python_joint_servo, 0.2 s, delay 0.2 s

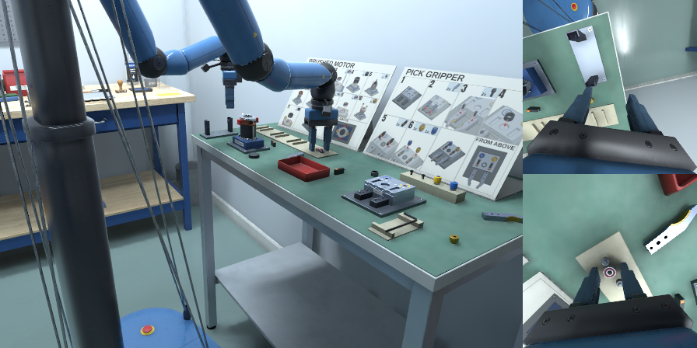R joints -6 28 58 0 -86 -54, 591 -161 20, -1 0 -100, -86 50 0, 38. L joints 3 18 89 0 -107 -38, 540 240 107, 0 0 -100, 57 82 0, 62. Torso joints 843. Base. Camera -353 -926 380, 63 69 -36, 74 -67 1
right.servo_j([-0.108, 0.482, 1.017, -0.002, -1.503, -0.936])
right.gripper.move(0.038)
left.servo_j([0.052, 0.311, 1.556, -0.002, -1.868, -0.655])
left.gripper.move(0.062)
torso.move(0.843)
base.move(0.000, 0.000, 0.000)

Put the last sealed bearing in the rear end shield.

right.servo_j([-0.108, 0.483, 1.015, -0.002, -1.500, -0.936])
right.gripper.move(0.014)
left.servo_j([0.052, 0.311, 1.555, -0.002, -1.868, -0.655])
